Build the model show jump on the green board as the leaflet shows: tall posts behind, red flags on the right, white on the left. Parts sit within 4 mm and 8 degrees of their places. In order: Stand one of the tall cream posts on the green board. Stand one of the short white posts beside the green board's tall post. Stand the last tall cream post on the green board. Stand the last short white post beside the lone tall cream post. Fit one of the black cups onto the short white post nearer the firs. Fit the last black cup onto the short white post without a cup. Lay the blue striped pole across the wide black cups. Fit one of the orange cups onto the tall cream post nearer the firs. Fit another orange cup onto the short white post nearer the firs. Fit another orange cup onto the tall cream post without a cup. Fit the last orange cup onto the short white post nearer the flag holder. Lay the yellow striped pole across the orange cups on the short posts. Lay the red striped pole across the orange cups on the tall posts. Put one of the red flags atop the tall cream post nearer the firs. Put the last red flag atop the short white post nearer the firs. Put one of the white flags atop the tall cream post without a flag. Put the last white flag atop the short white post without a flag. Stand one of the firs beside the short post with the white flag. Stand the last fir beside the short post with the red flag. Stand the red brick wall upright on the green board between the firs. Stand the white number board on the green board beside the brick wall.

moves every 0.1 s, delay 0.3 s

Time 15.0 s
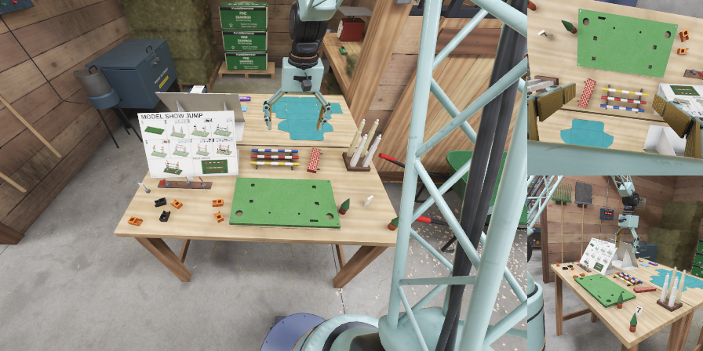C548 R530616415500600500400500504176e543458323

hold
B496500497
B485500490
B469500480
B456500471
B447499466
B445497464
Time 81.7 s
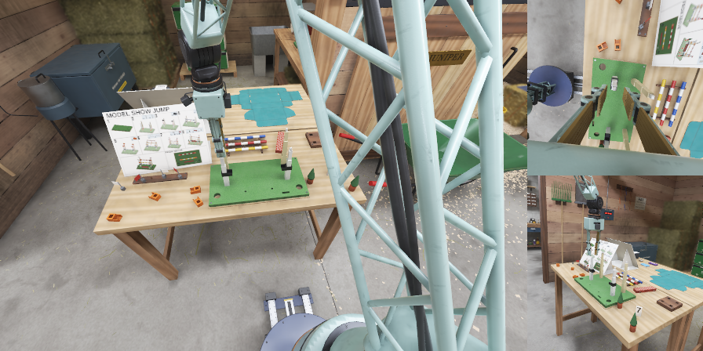C548 R460621400500600501488499599041e508463319

R508506560
R509516560
R509522559
R509527559
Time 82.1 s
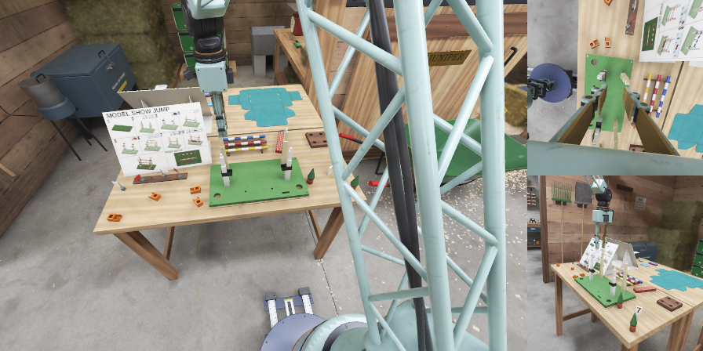C548 R463613421500600499487501599038e509470331

R508531557
R508534556503500500497
R508537554
R507540551503499500500
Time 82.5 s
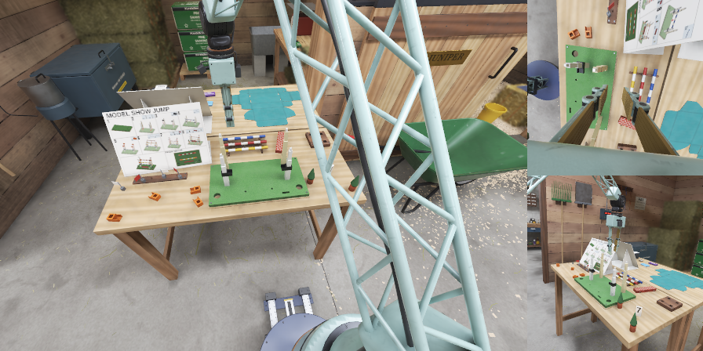C548 R467623445500600497487503599038e508487350

R507543549
R506547546
R507550543
R506551537
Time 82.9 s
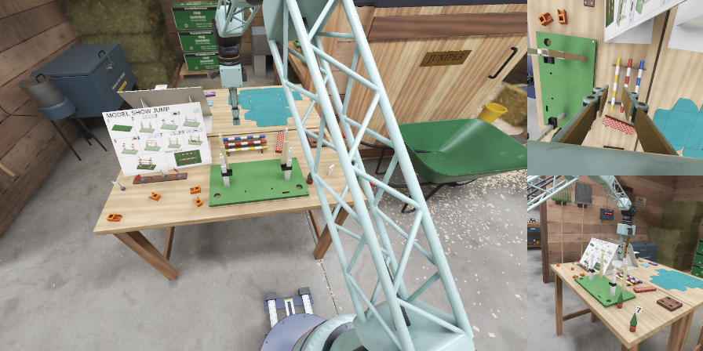C548 R469636464501600498487502599035e507507367

R504549528
R502542518
R501532509
R500520504
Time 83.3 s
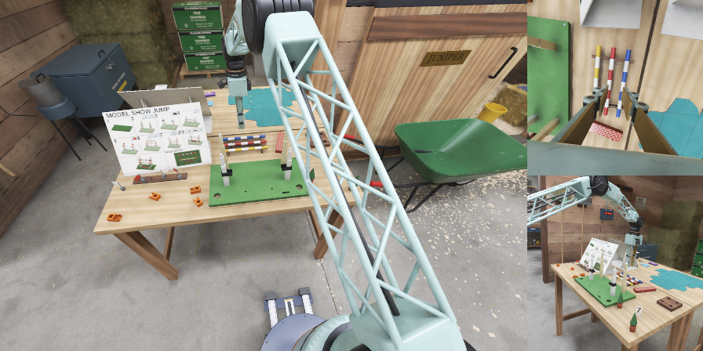C548 R472656480501600498487502599035e507529380

R500509501
hold
hold
R500508500
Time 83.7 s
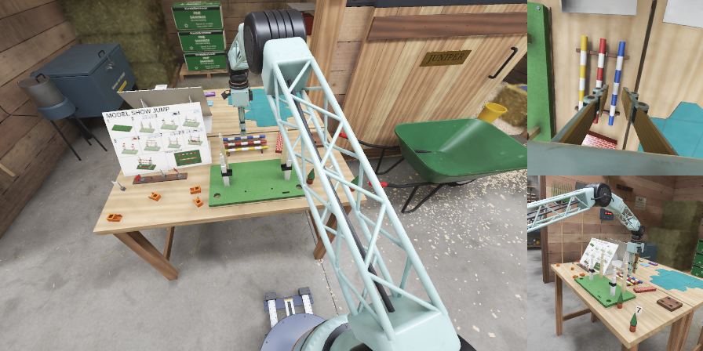C548 R472667484500600499487501599035e506535382

R500516501
R500521501
R501521500
R501517500
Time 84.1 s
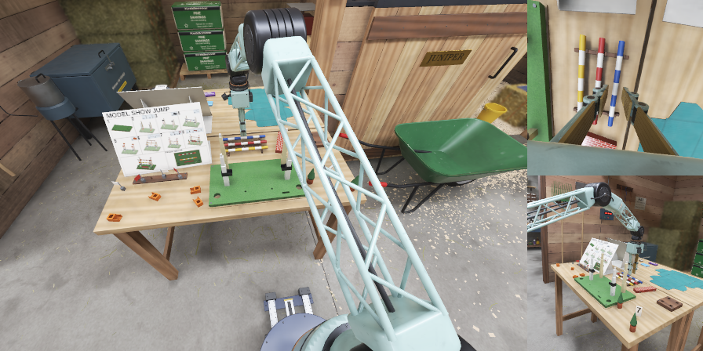C548 R472670484500600500487500599035e506536383

R500512500500500500473
R499506500
hold
hold
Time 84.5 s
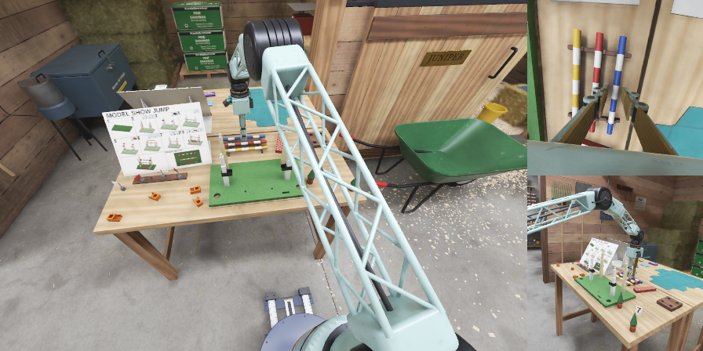C548 R472677484500600500487500599035e506540384

hold
hold
R500498500
R500492500
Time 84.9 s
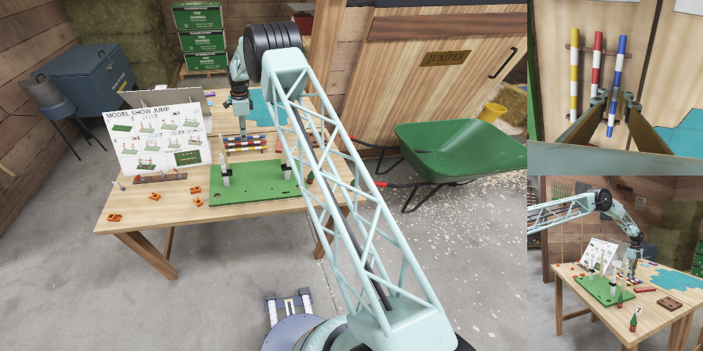C548 R472678484500600500487500599014e505541384

R500485500
R501474499
R502464496
R503452488
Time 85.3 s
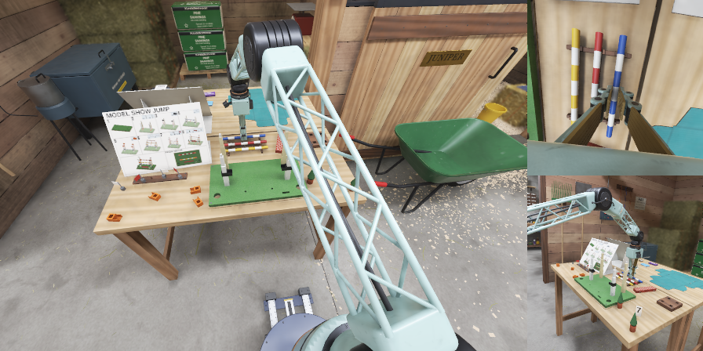C548 R472675484500600500487500599014e506539383

R505446481
R507445473
R508448467
R510452461
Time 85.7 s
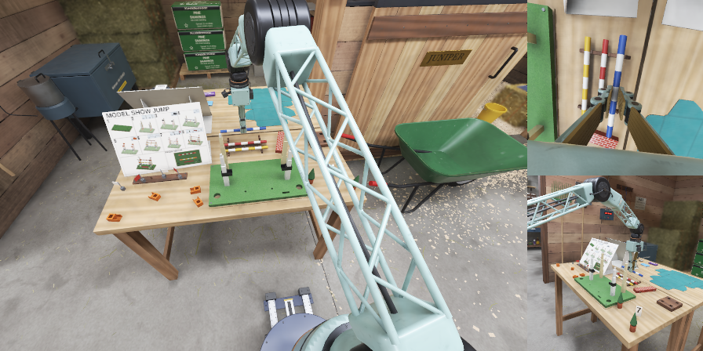C548 R473657480500600501487499599014e508523377

R511454457
R512458454
R512462451
R513466448
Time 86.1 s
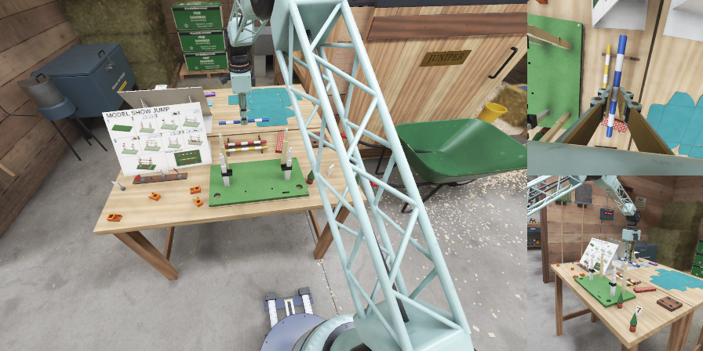C548 R477636464500600502487498599014e512499362

R513470446
R514473444
R515478443
R515485441
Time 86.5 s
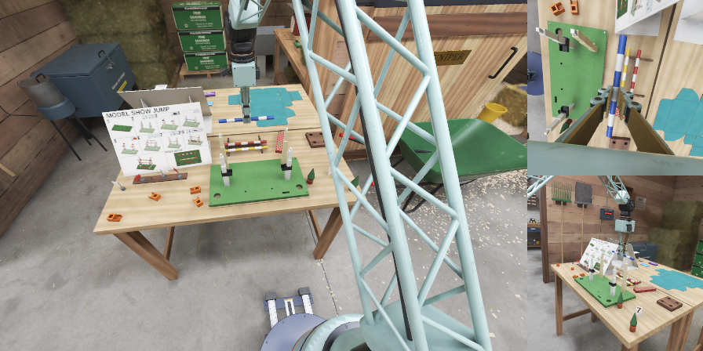C548 R483621443500600503487497599014e517478344

R515492440
R514504444
R512516452
R509530467
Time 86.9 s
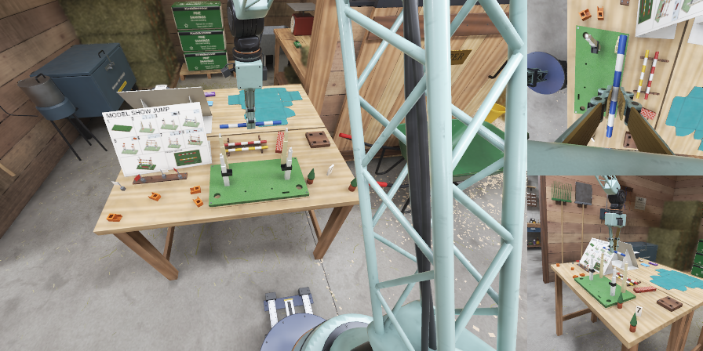C548 R490615416500600503487497599014e523463326

R505539479
R502545491498500500500
R501544497
R501542500
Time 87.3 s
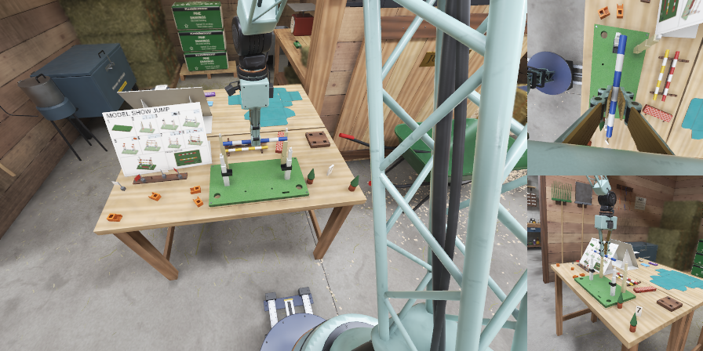C548 R493625404500600501487499599014e523461322

R500539500
R500531500
R500523499
R500516500
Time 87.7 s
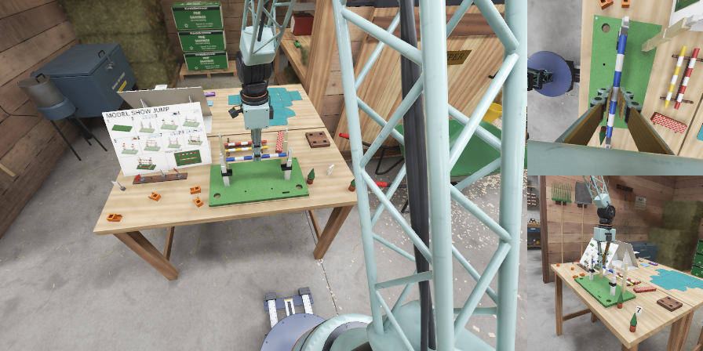C548 R493643403500600499487501599014e520468332

R500512500
R500506500
hold
hold
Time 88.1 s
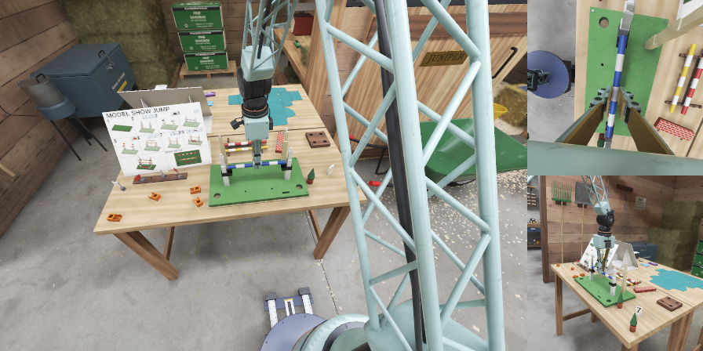C548 R493651403500600500487500599014e518472337

R500500500
hold
R500502500
R500504499
R500507500
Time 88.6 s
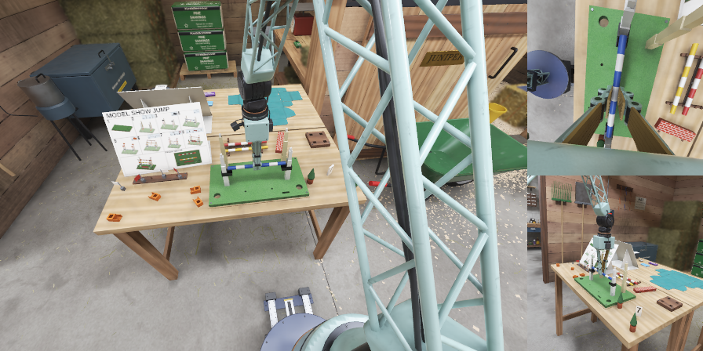C548 R493652403500600500487500599014e518472337

R500508500
R500508500
R500508499
R500508500
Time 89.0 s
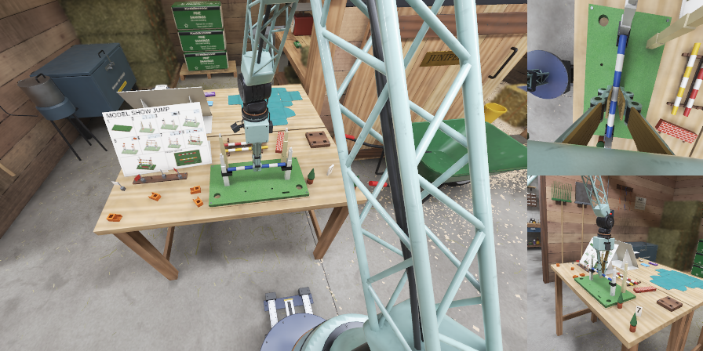C548 R493654403500600500487500599014e517474339

R500507500
hold
hold
R500501500
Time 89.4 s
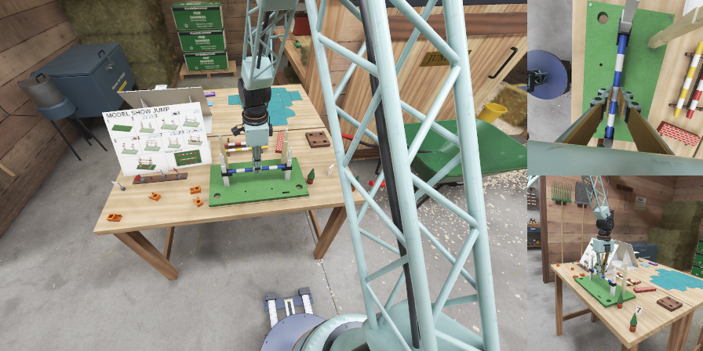C548 R493658403500600500487500599014e517475340

hold
hold
hold
hold
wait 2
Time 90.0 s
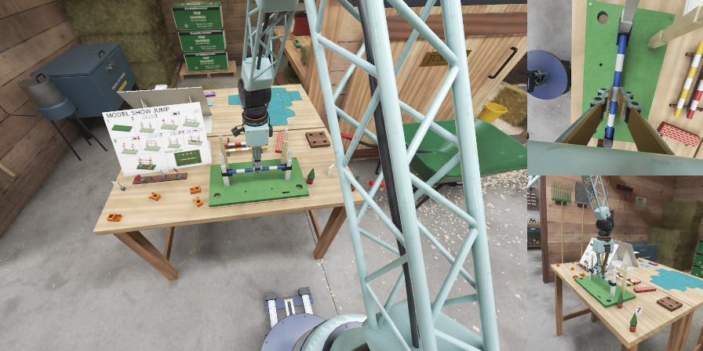C548 R493658403500600500487500599014e517475341

hold
R500501500500500500517
hold
hold
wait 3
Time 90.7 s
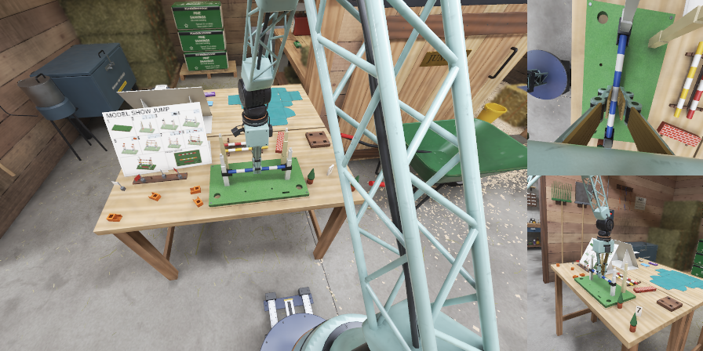C548 R493658403500600500487500599030e517476341

R500496500
R500489500
R498481499
R493477498
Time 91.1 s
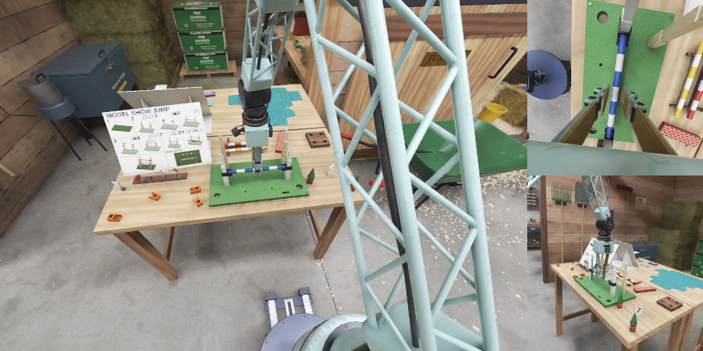C548 R493657403500600500487500599031e517475340

R484479491500499500500
R473487479
R465496466500498500503
R463502455500498500500
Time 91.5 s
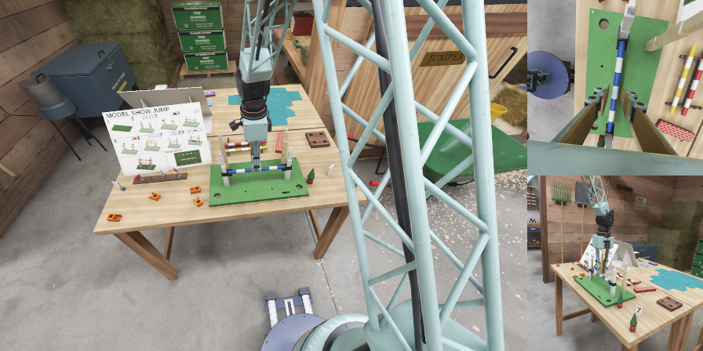C548 R490649401500600500486499599031e517470334

R463506450499497500507
R462510451499497500500
R459513462499497501504
R457514478498497501500
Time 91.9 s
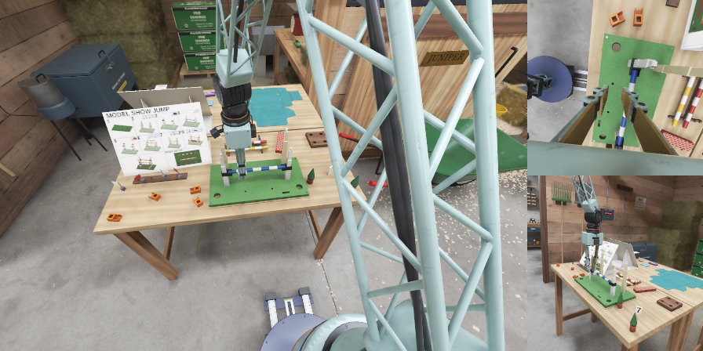C548 R473649381501600501483499598038e507467325

R454516498498497501504
R451518517498497501500
R450518530499497502500
R450520538499497502500
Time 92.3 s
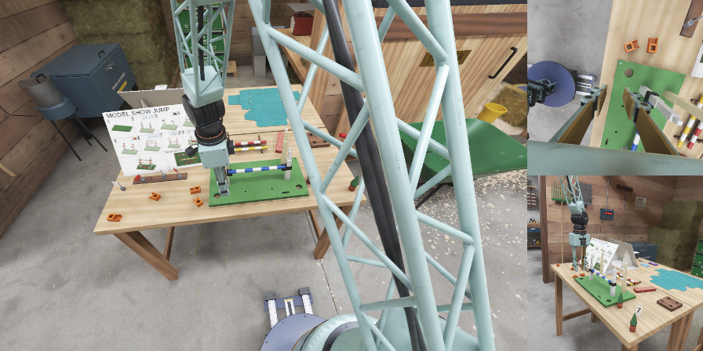C548 R457655374501600501479499598046e494470322

R451521537
R455522531501498502500
R462521521
R473518510
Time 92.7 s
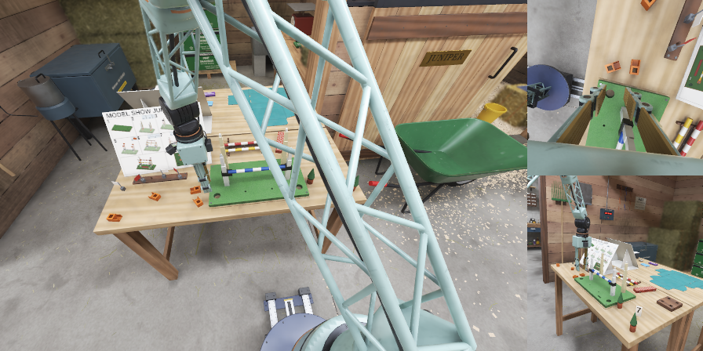C548 R437662387502600499476502597046e481485331

R485513504
R494507501
hold
hold
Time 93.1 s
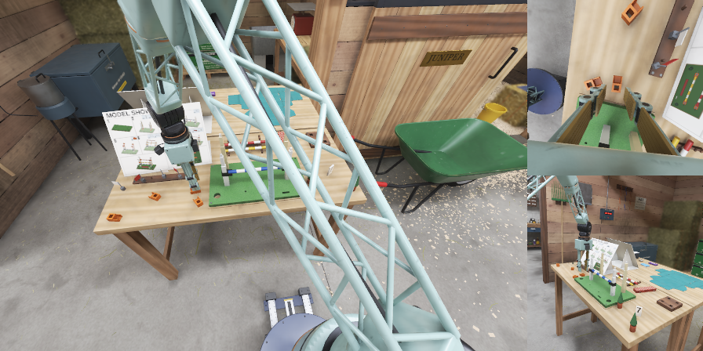C548 R425670392502600499474501597046e472494335

hold
R500500501
hold
hold
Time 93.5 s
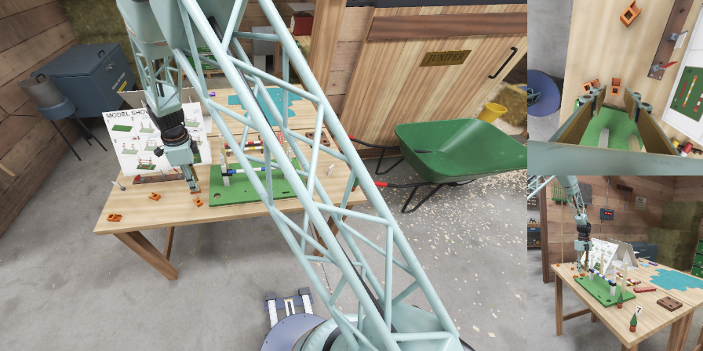C548 R424670392500600500474500597046e472494335

R500500501
hold
hold
hold
R500506500500499500500
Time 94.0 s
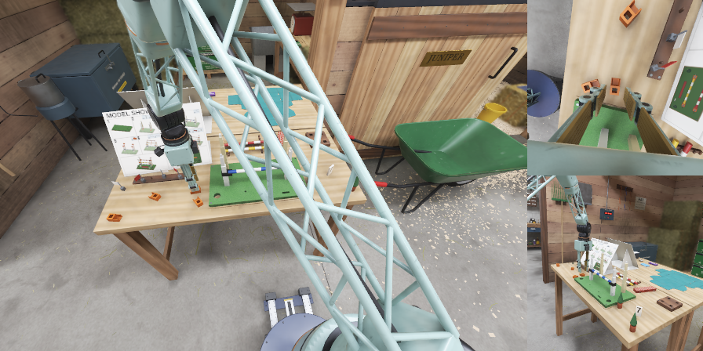C548 R424670393500600500474500597046e473494335

R500513499
R500518500500499500500
R500518500
R500515500
R500511500500500500470
